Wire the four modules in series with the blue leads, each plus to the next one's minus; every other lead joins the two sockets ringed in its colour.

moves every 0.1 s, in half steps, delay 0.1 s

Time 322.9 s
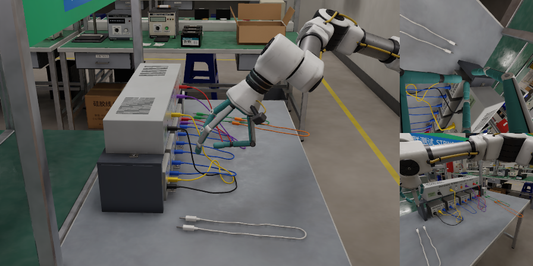C523 R501620495443582509419442511025t500484668i517510699m483510699e590558568

R485626506498500500500
R485632508
R485634508
R487634507e486578498
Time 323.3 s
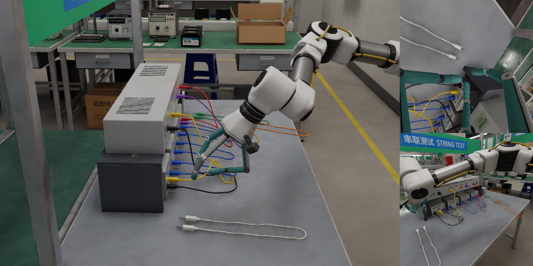C523 R499640497443582508419443512025t500484668i517510699m483510699e587569569

R489634507500498500500e489578493
R491626505e493572491
R494610501
R498588500
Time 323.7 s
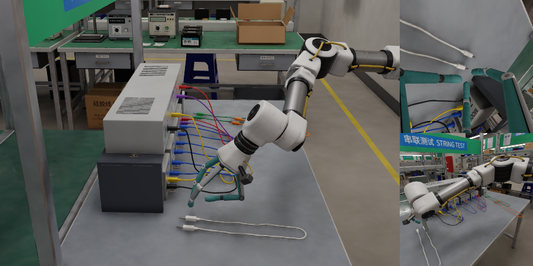C523 R497660498444582508419443511025t500484668i517510699m483510699e586579568

R500564498
R502540498
hold
hold
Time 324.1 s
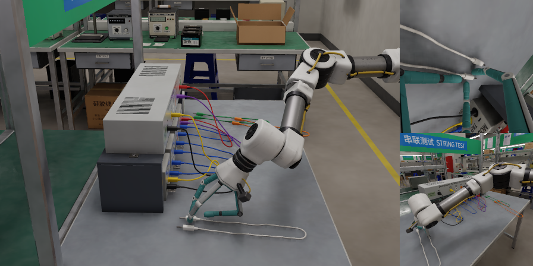C523 R496669498443582508419443511025t500484668i517510699m483510699e585585567

R502502500
hold
hold
hold
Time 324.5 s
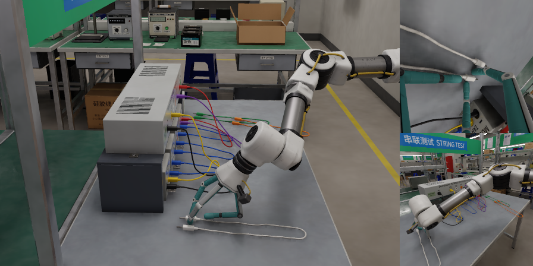C523 R496669498443582508419443511025t500484668i517510699m483510699e585585568

Ri488493496m512493496
hold
Ri488493496m512493496
R502498498i488494495m512494495
hold
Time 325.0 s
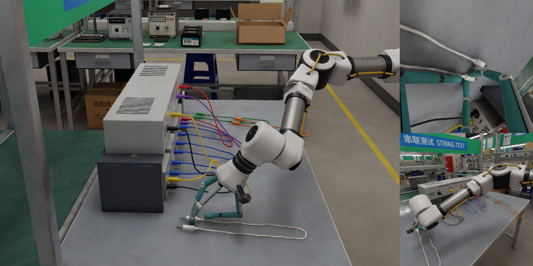C523 R496669498443582508419443511013t500484668i511505697m490505697e585585568

hold
Ri489497496m511497496
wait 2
R514488502
R527474507
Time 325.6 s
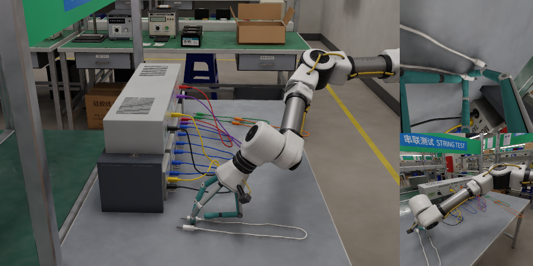C523 R497669498443582508419443511012t500484668i510503696m490503696e585585568

R547454515e498456540
R564434525i489498497m511498497e498440554
R581418533e502426571
R594408543500498500500e507420583
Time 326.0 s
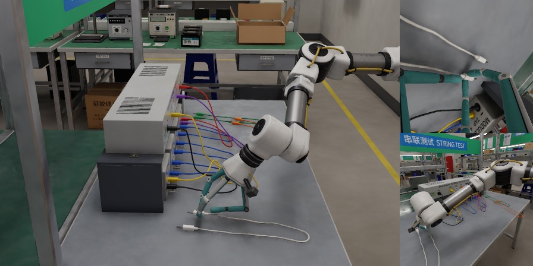C523 R505661501443582508419443511012t500484668i510503697m490503697e585577576

R603408556
R607416572
R605432590500498498500
R599448604500498498500e529450624
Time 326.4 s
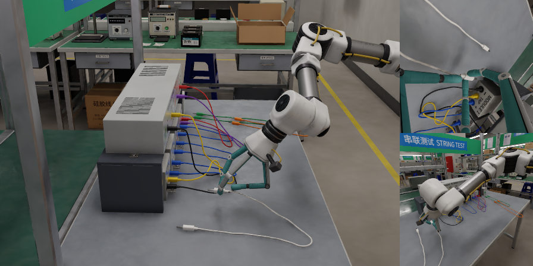C523 R520648511443582506419442510012t500484668i510503697m490503697e587565592

R594462615500496498500e536458631
R589472623e542470633
R582482630502496500500e549480638
R572490635e557490641
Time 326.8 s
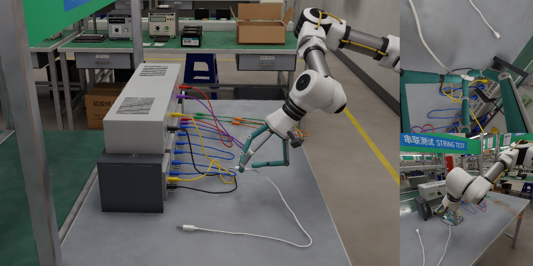C523 R533643527443582505419442509012t500484668i510503697m490502697e593559613

R557498641502496498500e566502646
R540504643e573516645
R522516647500496498500e581524642
R504522647
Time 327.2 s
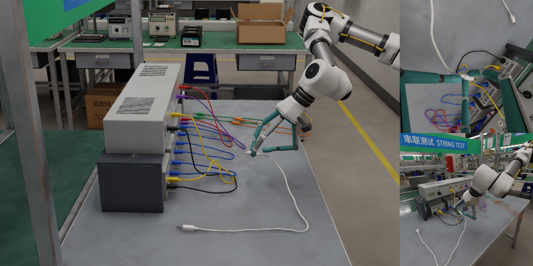C523 R541644552443582504418443506012t500484668i510503697m490502697e604560635

R478528642
R453532630502498500500
R420536606502498500500e542536557
R390536580502496500500e513530524
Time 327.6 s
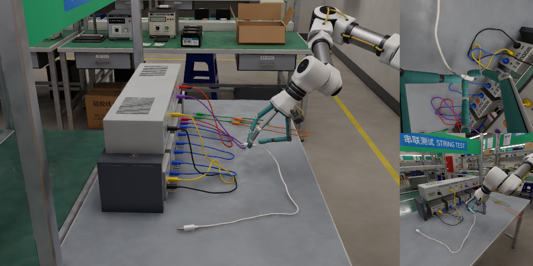C523 R537648571443582503418443506012t500484668i510503697m490502697e615566651

R370534550e483522490
R358532527e460524465
R354534506e444524445
R358536490e437524433
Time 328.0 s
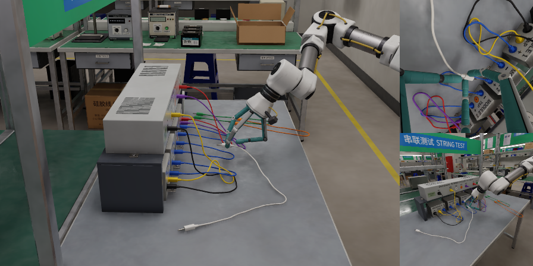C523 R518654579443582503418443504012t500484668i510503697m490502697e610569647

R377536480e439526431
R402532475e447528436
R430526476e459526449
R452518479e472520463
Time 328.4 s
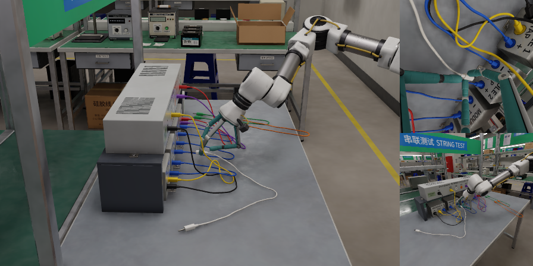C523 R499660577443582503418443504012t500484668i510503697m490502697e601573636

R473510485
R487504491
hold
hold
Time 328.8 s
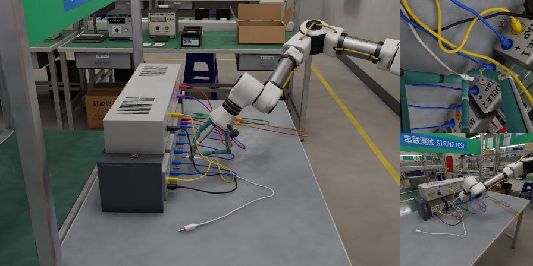C523 R494662575443582503418443504012t500484668i510503697m490502697e599574633

R502498498
hold
R500498498500498500500
R492496499500496500500
R480496500500494498500
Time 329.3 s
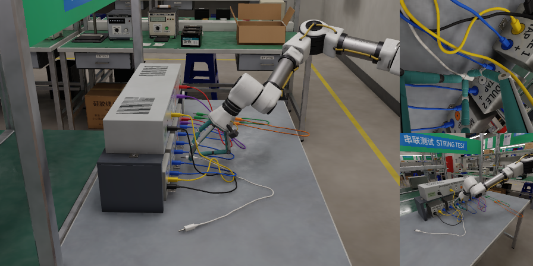C523 R493662575443582502418443504012t500484668i510503697m490502697e599574633

R474494501500492496500
R474494499500492496500
R478494500
R480496500500496500500
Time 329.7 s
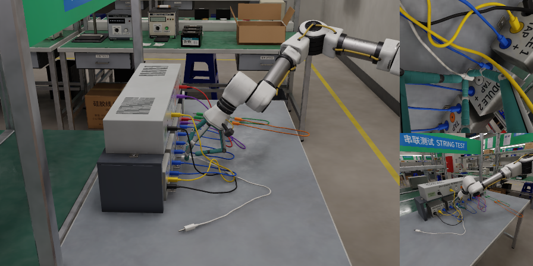C523 R489661575444583500417444500012t500484668i510503697m490502697e598574631

R482496500
R484496498
R488496499
hold
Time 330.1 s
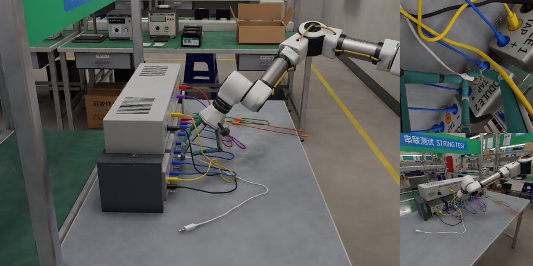C523 R486661575444583499417444500012t500484668i511503697m490502696e597575630

hold
hold
hold
Ri474490488m526490488
hold
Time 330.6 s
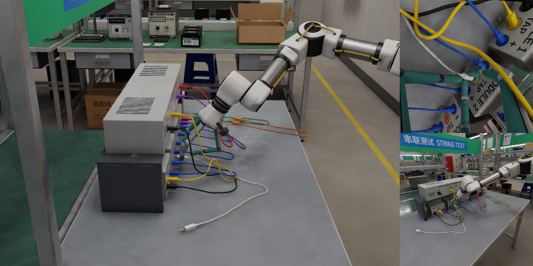C523 R486661575444583499417444500011t500484668i510499696m491498696e597575630

Rm526492488
Ri475496489m525497489
Ri475498490m524499490
hold
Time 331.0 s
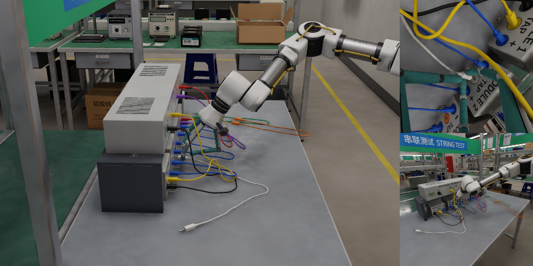C523 R486661575444583499417444500011t500484668i510497696m492496695e597575630

Ri474497490
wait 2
R498496498
R490494499
R480492500
R472492501e489500477
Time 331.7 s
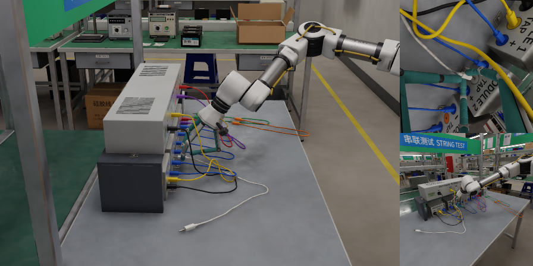C523 R485661575444583499417444500011t500484668i510497696m492496695e596575629

R466490500500500500500
R464490500
R472492499
hold
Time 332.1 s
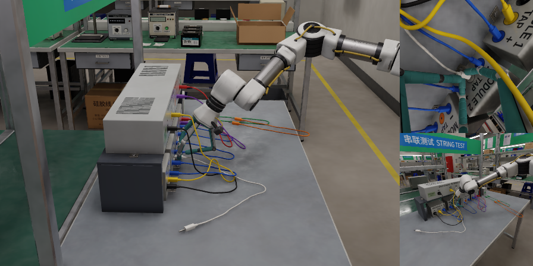C523 R481660575445583499417445500015t500484668i510492694m492491693e595575625

hold
hold
hold
R510500499
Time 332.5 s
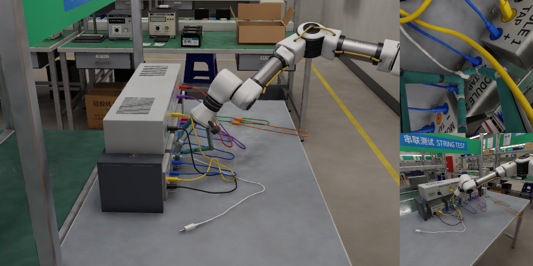C523 R480660575445583499417445500016t500484668i510491694m491490693e594575625

R522502498
R524502499
hold
hold
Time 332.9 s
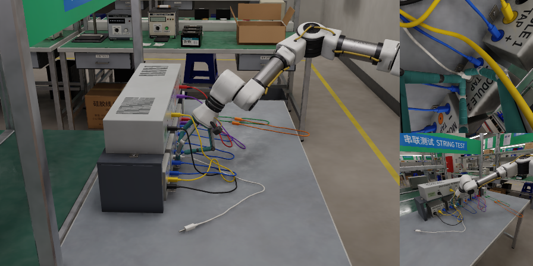C523 R482661575444583499417444500011t500484668i510498696m491497695e595575627

hold
hold
Ri508505500m492505500
Ri513508499m488507498
Ri512506497m489505496
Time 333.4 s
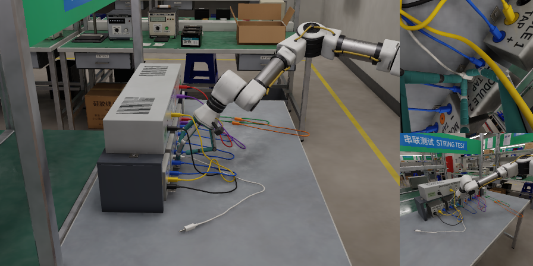C523 R482661575444583499417444500017t500484668i515503696m487502694e596575627

Ri511507500m488507500
R502498496i500504503m498505504
Ri496503504m503504505
Ri494501503m505502504
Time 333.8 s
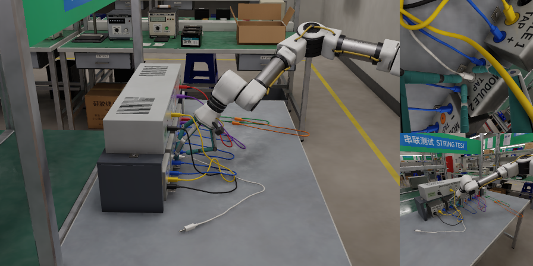C523 R482661575444583499417444500029t500484668i522510698m479509697e596575627

Ri496500502m504501503
hold
hold
R514478498i499500500
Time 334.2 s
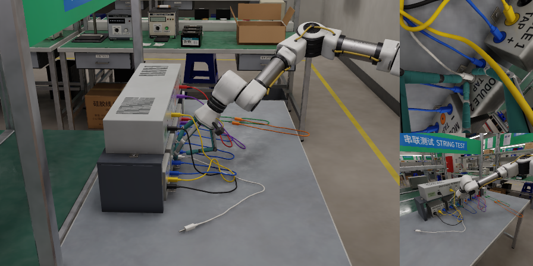C523 R483661575444583499417444500025t500484668i518510700m483510700e596575627

R527454497
R541418496e523452525
R549390497e529438527
R551370498e535428528
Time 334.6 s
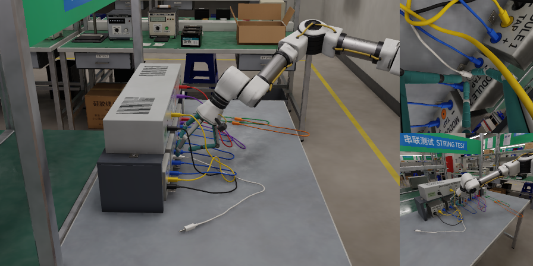C523 R486654575444583499417444500025t500484668i517510700m483510700e599569631

R549362495e536430524
R545356495e534430518
R542356487e531432507
R540362466500494500500e525436497
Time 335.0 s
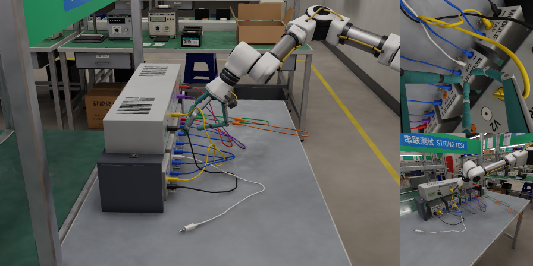C523 R494631575444583499417444500024t500484668i517509700m483510700e604558634

R537374440500488500500
R530404409500482500500
R523434384500476500500
R517464365500472500500e472486443
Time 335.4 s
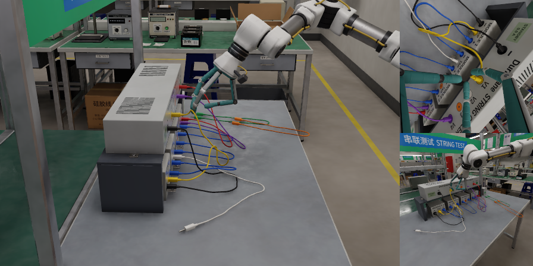C523 R498615566444583496418444495024t500484668i517509699m483510700e606550631

R510484356500470500500e465492432
R508498354500468500500e462500427
R506508354500468502500e460508425
R506524358500466502500e460520429
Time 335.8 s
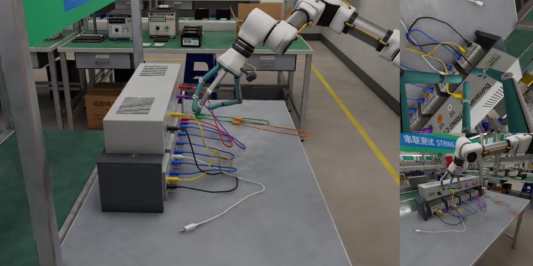C523 R500613543445583487419444482024t500484668i517509699m483510700e600549620

R505536362500466502500e461528433
R507552366500466502500e459540433
R504566372500468502500e461546433
R503580378500470502500e461558435
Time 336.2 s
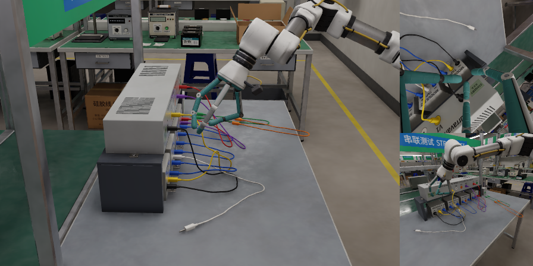C523 R500618522448582478424443467024t500484668i517510699m483510700e594553609

R503586384500470502500e463560434
R505592386500474502500e466564430
R504592390500478502500e468562424
R503580404e474558429
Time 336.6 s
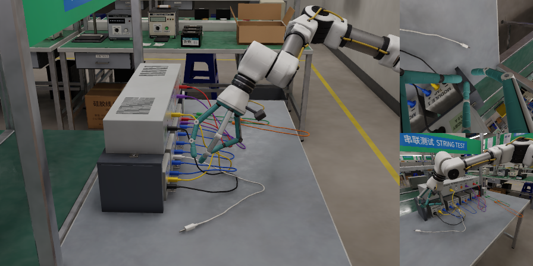C523 R501634501452582470431443455024t500484668i517510699m483510700e589562598

R503562420498492502500e481546439
R504538448498496500500
hold
hold
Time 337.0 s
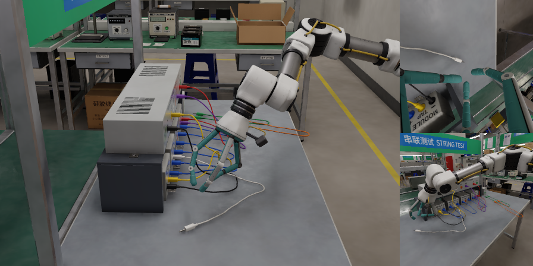C523 R501642491453582467433443453024t500484668i517510699m483510700e587567590

hold
hold
R494520497
R486544496
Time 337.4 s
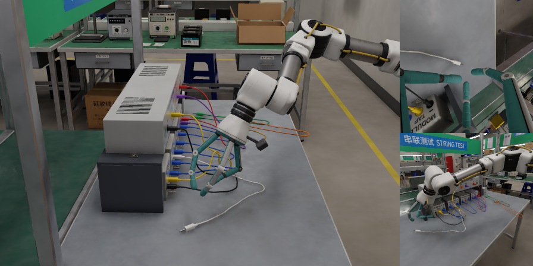C523 R501643491453582467433443453024t500484668i517510699m483510700e586567590

R475582493
R471610493502500502500e488574466
R475616493e490574467
R482604496e493566473
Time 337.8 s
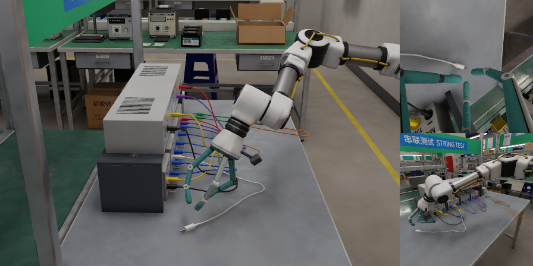C523 R496657490453582467433443453024t500484668i517510699m483510700e585577586

R492580497
R496558498
R500534498
hold
